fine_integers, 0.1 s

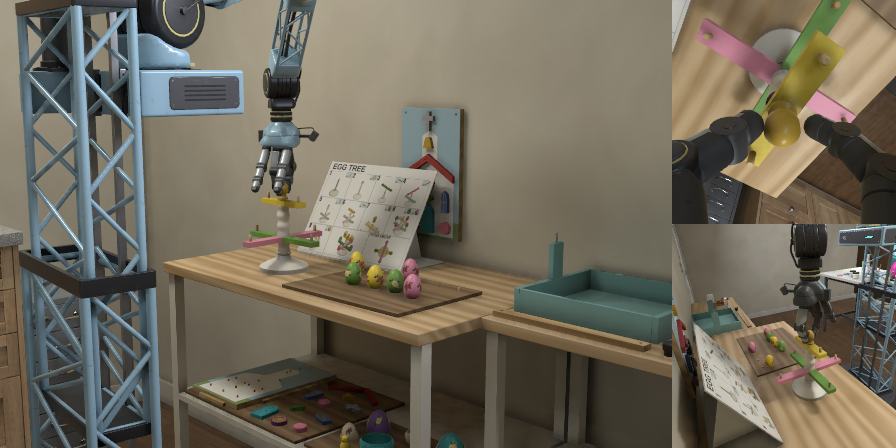R 639 479 231, 1 0 -100, -80 -60 -1, 33, tips 0 -29 175, 30 122 159, 0 27 178, -30 123 158. Camera -668 -1558 527, 58 80 -16, 81 -59 -1
63855,47947,23110,-28084,13953,-75,3314,0,-2915,17546,3034,12230,15917,0,2729,17799,-3034,12317,15843

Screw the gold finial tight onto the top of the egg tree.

63785,48037,23082,-28611,12840,-72,2594,0,-2515,17546,3034,12430,15717,0,2229,17799,-3034,12539,15690
